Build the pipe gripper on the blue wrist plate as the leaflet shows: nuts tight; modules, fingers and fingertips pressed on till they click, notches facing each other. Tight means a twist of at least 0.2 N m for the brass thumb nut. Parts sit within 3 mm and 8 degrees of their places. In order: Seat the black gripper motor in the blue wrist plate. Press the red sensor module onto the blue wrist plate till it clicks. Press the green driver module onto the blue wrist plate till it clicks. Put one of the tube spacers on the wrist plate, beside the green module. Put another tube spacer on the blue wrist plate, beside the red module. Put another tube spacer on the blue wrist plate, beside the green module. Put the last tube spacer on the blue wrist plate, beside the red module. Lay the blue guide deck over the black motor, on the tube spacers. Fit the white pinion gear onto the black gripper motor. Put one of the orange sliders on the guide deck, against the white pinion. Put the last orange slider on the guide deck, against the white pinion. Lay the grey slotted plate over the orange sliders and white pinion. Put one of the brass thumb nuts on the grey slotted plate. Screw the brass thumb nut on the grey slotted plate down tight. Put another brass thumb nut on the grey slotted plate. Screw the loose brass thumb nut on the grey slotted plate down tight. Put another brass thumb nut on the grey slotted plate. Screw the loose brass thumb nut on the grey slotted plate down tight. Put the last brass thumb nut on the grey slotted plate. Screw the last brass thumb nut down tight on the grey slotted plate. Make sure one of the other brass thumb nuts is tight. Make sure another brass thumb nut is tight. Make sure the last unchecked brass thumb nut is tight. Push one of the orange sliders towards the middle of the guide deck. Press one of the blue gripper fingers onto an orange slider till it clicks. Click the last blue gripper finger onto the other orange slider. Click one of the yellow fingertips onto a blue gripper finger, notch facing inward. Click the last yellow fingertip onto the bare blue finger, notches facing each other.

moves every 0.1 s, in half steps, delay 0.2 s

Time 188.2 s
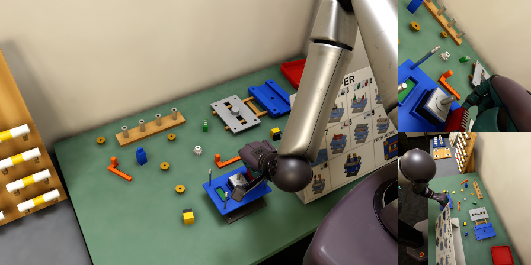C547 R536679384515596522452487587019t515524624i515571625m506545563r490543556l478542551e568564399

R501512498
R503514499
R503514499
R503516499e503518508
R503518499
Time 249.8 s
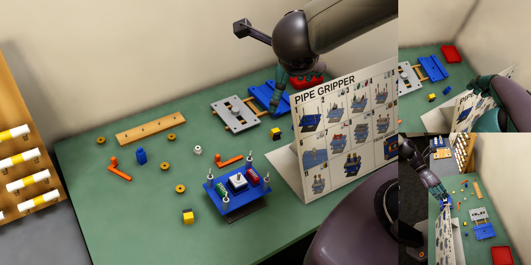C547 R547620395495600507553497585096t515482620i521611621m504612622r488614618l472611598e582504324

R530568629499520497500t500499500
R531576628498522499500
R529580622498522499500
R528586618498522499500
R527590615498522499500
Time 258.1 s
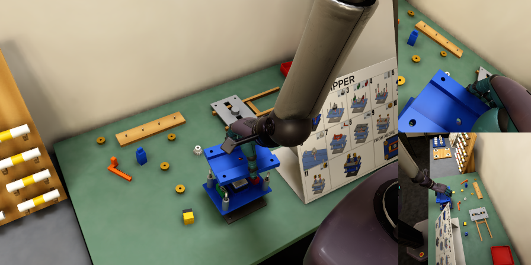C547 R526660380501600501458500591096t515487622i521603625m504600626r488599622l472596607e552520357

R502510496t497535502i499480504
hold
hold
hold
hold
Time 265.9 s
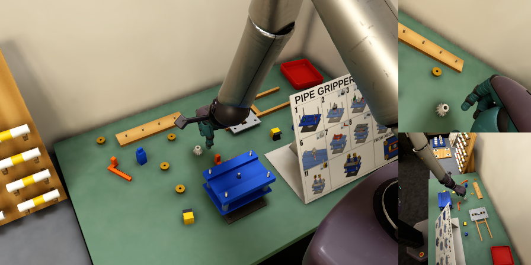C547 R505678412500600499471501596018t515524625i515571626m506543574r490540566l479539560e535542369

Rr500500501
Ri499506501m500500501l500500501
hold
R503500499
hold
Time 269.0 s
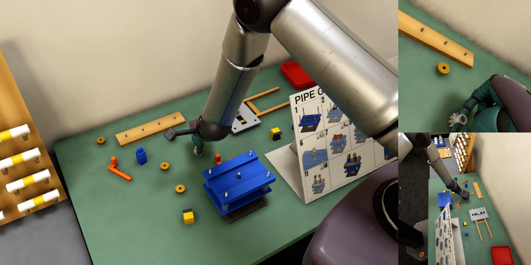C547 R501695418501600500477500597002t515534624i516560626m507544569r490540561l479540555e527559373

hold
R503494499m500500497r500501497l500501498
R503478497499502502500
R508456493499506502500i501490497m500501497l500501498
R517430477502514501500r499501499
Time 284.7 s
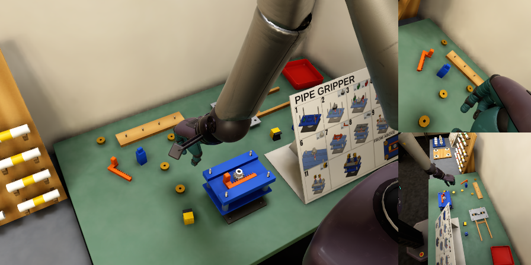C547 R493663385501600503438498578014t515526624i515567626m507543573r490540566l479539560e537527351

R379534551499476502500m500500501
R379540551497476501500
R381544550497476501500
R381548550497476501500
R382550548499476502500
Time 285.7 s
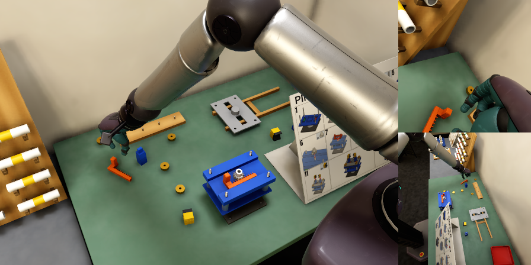C547 R445680404501600500416501554014t515526624i515568626m506543574r490540566l479539560e517557360

R494512504501498503500
hold
hold
hold
hold
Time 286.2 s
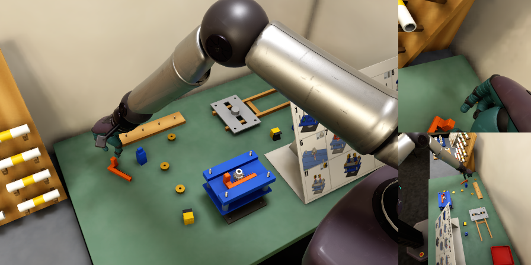C547 R441684406500600500414500552014t515526624i515568626m506543574r490540566l479539560e515566362

R503510499
R503524499t500501500i500499500
R503536499t501506499i501494499m500500499r500500499l500500499
R503542499t500501500i500499500m500501500r500500501l501500500
R503538499t500504499i500496499m500500499r500500499l500500499
R502528501t500499500i500501500m500500501r500500501l500500501
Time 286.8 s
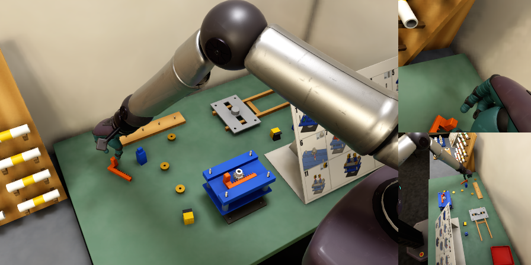C547 R441687406500600500414500552012t515528624i516566625m506543574r490540566l479539560e515569363

Rt500503499i500496499m500500499r500500499l500500499
R503506499500500500500t501507498i501493498m500500497r500500497l501500497
R503502499l501500497
Rt499500501i499500501m500500502r500500502l500500501
Rt499496501i499504501r500500503
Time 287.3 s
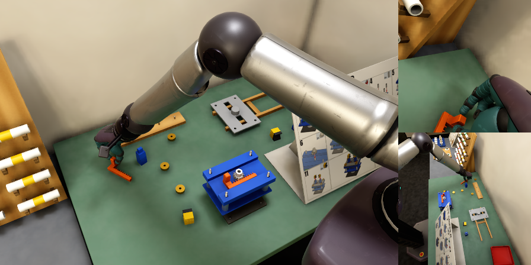C547 R441693406500600500414500552005t516532623i516561624m506543572r490540564l479539558e514573364

Rt500501500i500499500m500500501r500500501l500500501
Rt501506498i501494498m500500497r500500497l501500497
Rt501507499l501500497
Rt500496501i499504501m500500502r500500502l500500502
Rt500500501i500501500m500500502r500500502l500500502
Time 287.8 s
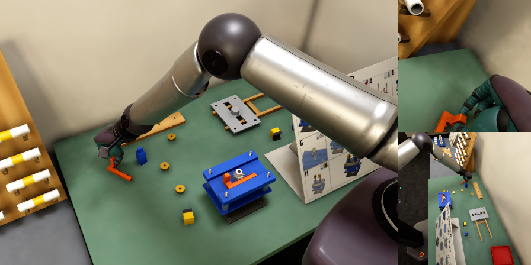C547 R441693406500600500414500552002t515534623i516559624m506543572r490540564l479539558e514574364

Rt500504499i500496499m500500498r500501498l500501499
Rt500506499r500500497l501500497
Rt500505498i500495499m500500497r500500497l501500498
Rm500500497r500500497l500500498
Rt501505499i501495499m500500497l500500498
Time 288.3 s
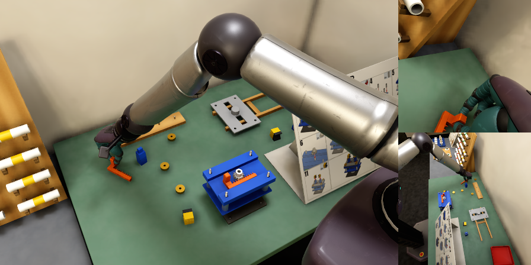C547 R441693406500600500414500552001t515535623i516559624m506543571r490540563l479540556e514573364

Rm500500497r500500497l500500498
Rm500500497r500501497l500501498
Rt500507498m500500497l500501498
R504494500i500495498m500500497l500501498
R510478498500508500500m500501498r499501499
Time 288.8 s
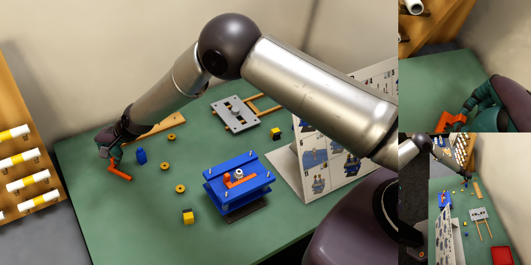C547 R441693406500600500414500552001t516535624i516558624m507544566r491540559l479540553e514573364

R520460496500520500500
R538446489500540500500
R558440482500558500500i501494499m500501499r500501499l500501499
R574438481500572500500
R582436484501578498500
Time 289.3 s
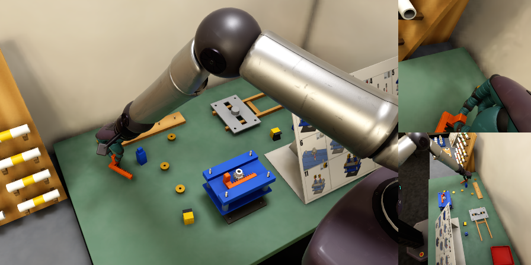C547 R443689405500600500419500559001t515535624i516558624m507544563r490542557l478541551e512568359

R582432484502580501500
R579430485502582501500
R578428482502582501500
R579430481503582499500e494588322
R581432479503582499500e504580359
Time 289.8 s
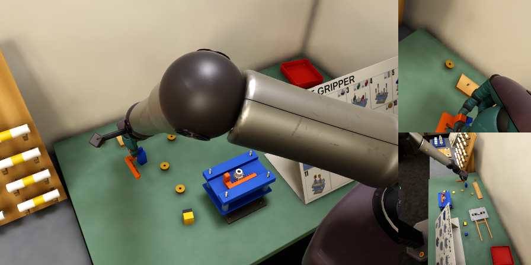C547 R458678401500600499457501590001t515536623i516558625m507545562r490542556l478542551e503565322

R584438478503582499500e510570390
R586442479503582499500e511554422
R589446478501582498500e510544443
R591450477501582498500e509538456
R594454476501582498500t502506499i501493498r500501500
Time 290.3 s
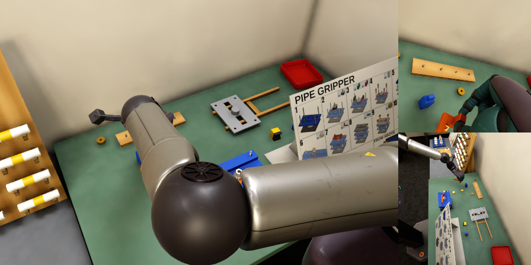C547 R474666398499600500511500599001t515536623i516558625m507545562r490542556l478542551e503578294

R596460477501580498500
R596464477499580497500
R598468476498580499500t501508498i501493498
R601472475498578499500e497504507
R611476473498564499500
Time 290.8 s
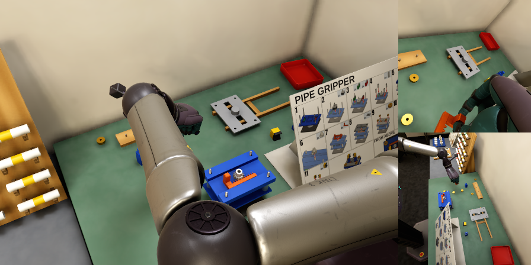C547 R491657393499600501561500579001t516535624i516558625m507545562r490543556l478542551e505582288

R620480471499544497500
R633484467
R639490464
R636518466e516492465
R621548469500502500500e509510480
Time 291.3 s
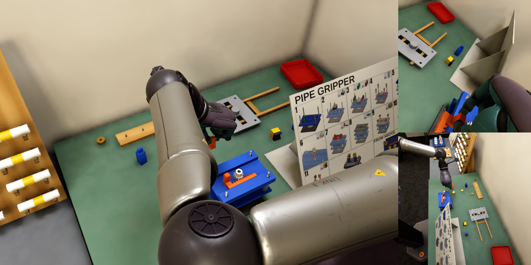C547 R512652388500600500587500550001t516536624i516558625m507545562r490543556l478542551e505581287

R588570480e500528489
R553572489t500507498i501491497
R525552494
hold
R505510498
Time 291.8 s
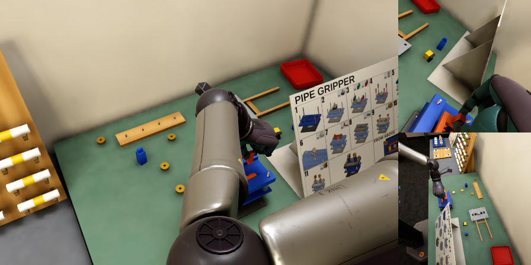C547 R533661383499600500588500548001t516536624i516558625m507545562r490543556l478542551e507581283

hold
hold
hold
R503502499503500499500
R503504497507500499500
R504508495510500498500
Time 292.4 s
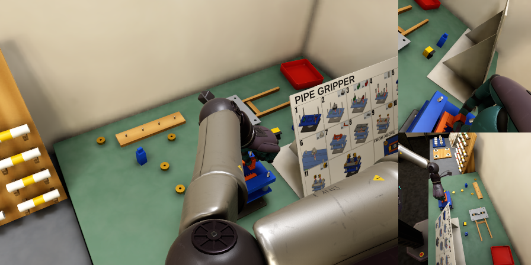C547 R534664383500600500588500548001t516536624i516558625m507545562r490543556l478542551e506583283

R504512495
R503514497
R502512501
R502512501
R502510501
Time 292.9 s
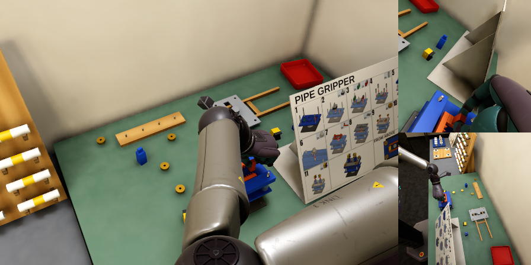C547 R534667382501600505588497548001t516536624i516558625m507545562r490543556l478542551e507586281

R502512501
R502510501
R502508501
R503506499
R503506499
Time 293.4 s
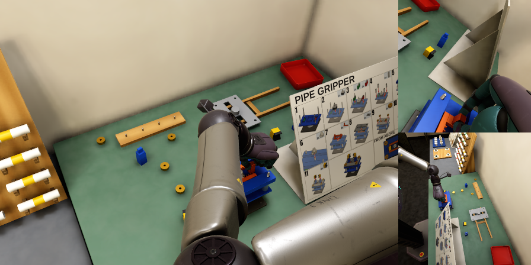C547 R534669382501600505588497548001t516536624i516558625m507545562r490543556l478542551e507588281

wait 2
Rt500506498i501493498
Rt500502499i500497499
Rt500499500i500501500
Rt500497500i500503500
Rt500496500i499504500
hold
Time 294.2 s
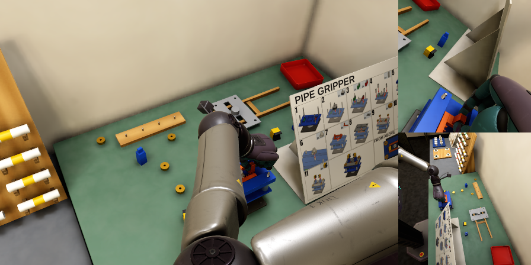C547 R534670382501600505588497548002t515535624i516559625m507545562r490543556l478542551e507588281

Rt500497500m500500502r500499502l500499501
Ri500501500m500498507r500498506l501498505
R502496501i500501500m500499505r500499504l500498504
R502484501i500501500m500499507r500497504l501498504
R502470501r500498504l501498503
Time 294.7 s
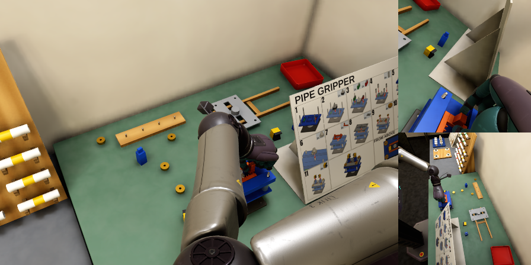C547 R534670382501600505588497548009t515530624i515563625m507544565r490542559l478541552e507588281

R503458499m499500505e506484492
R503454499l500500502
R504464500r500501502
Rm500500501
Rl500501501
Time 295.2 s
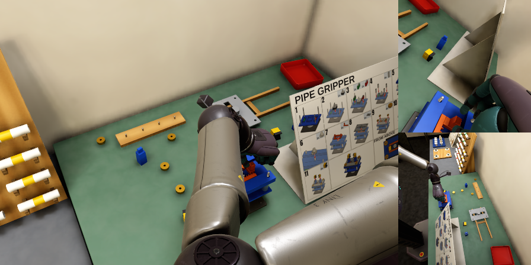C547 R534665382501600505588497548009t515530624i515564625m506543573r490539564l479538558e508586280

hold
hold
hold
Rt500496501i500505501m500500503
Rt499484503i500518503m499502518
Rt499470501i502529501m498521540
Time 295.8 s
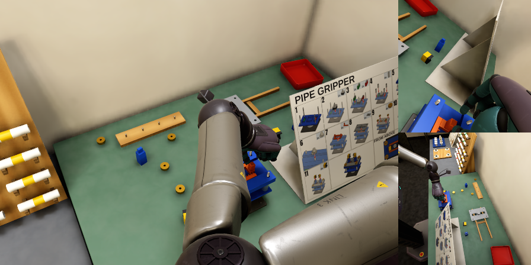C547 R534662382501600505588497548009t515530624i515565625m506543574r490540566l478539559e508584280

Rt500466498i504531498m498553545
Rt501474496i507521497m500553529
Ri506512497m502539509
Rm502518501
Rm501508500
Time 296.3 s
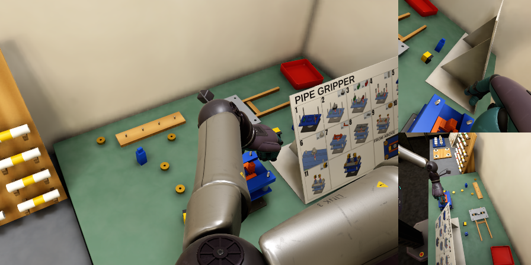C547 R534662382501600505588497548093t515491624i521603625m505594625r490540566l478539559e508584280

Ri501503499
hold
Rt500502501i501500500m500499500
R502500514499498502500t500517502i500488501m500488500
R501500538499494502500i500489500
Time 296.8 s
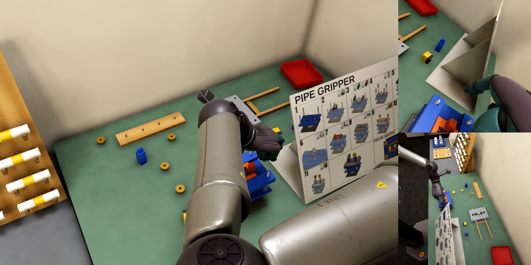C547 R534662382501600505588497548096t515488623i524604625m506606626r490540566l478539559e508584280

R499502572499486502500i500491499m500489499
R497504604500480500500t500508499i500492499m500489499
R498506626498476499500t500510500i500488500m500488500e463502613
R498506637498474499500t500512499i500488500m500488500e468502630
R498508642497472501500t500511500i500489500m500488500e474500635
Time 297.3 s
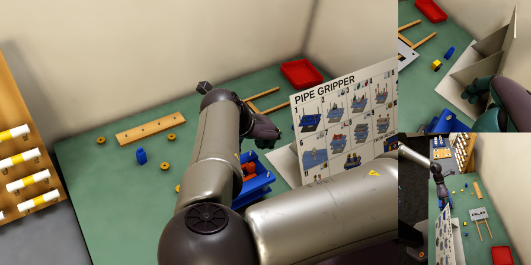C547 R534663394500600504584498554065t515507625i523587625m506588625r490540566l478539559e504584288

R498512642497472501500t500504500i500498500m500498500
R499522640499472502500t501517497i499491499m500492498r500500498l500500498
R499538635500472500500t500504500i500497500m500497500r499500500l501500500
R498550633500472500500t501517496i499489498m500489498r500500498l501500499
R497556630500472500500t499493501i501502500m500500501r500500501l500500501e513528627
